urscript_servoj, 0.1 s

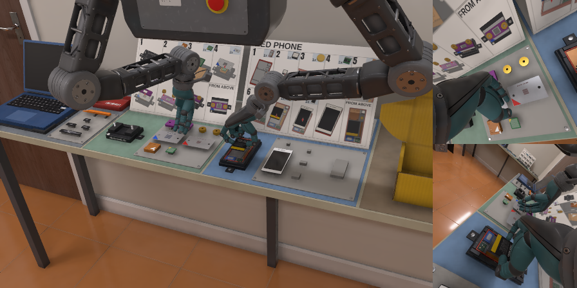R joints 17 41 -90 119 14 -45 1, 139 -6 36, 4 -6 -100, 5 100 -6, 23, tips 16 20 107, 17 72 108, 6 45 64, -10 43 56. L joints -36 15 -19 126 -6 -94 34, 153 194 54, -64 1 -77, -75 -24 62, 15, tips 15 -32 124, 21 -62 126, 4 -62 125, -12 -63 122. Torso joints 519. Camera -881 -403 743, 77 36 -54, 38 -92 -7
servoj([0.2880, 0.7153, -1.5772, 2.0854, 0.2442, -0.7914, 0.0095]) # right
rq_move(193) # right
set_thumb([0.016, 0.020, 0.107]) # right
set_index([0.017, 0.072, 0.108]) # right
set_middle([0.006, 0.045, 0.064]) # right
set_ring([-0.010, 0.043, 0.056]) # right
servoj([-0.6348, 0.2580, -0.3275, 2.2077, -0.1118, -1.6428, 0.6016]) # left
rq_move(215) # left
set_thumb([0.015, -0.032, 0.124]) # left
set_index([0.021, -0.062, 0.126]) # left
set_middle([0.004, -0.062, 0.125]) # left
set_ring([-0.012, -0.063, 0.122]) # left
set_torso([0.519])

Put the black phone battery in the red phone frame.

servoj([0.2669, 0.6703, -1.5716, 2.0414, 0.1998, -0.8014, 0.0251]) # right
rq_move(234) # right
set_thumb([0.017, 0.027, 0.104]) # right
set_index([0.017, 0.066, 0.106]) # right
servoj([-0.6346, 0.2577, -0.3269, 2.2075, -0.1107, -1.6421, 0.6014]) # left
set_thumb([0.015, -0.031, 0.124]) # left
set_index([0.021, -0.062, 0.125]) # left
set_ring([-0.013, -0.062, 0.122]) # left
